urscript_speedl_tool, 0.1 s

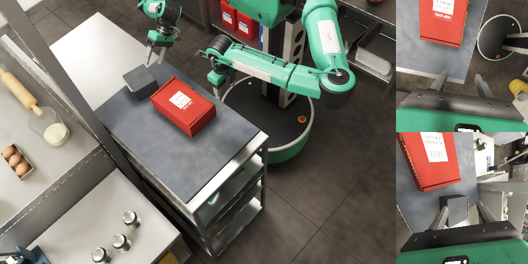R -334 1089 1008, -46 74 -50, -51 -67 -54, 70. L -49 1072 818, 0 100 -1, 68 1 73, 66. Base. Camera 2161, -12 85 51, 99 14 0

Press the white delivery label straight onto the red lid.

speedl(in_tool([0.000, 0.000, 0.000, 0.00, 0.00, 0.00]), a=5) # right
rq_move(93) # right
speedl(in_tool([-0.164, 0.066, -0.071, -0.02, -0.02, 0.00]), a=5) # left
rq_move(93) # left
set_base([0.000, 0.000, 0.00])
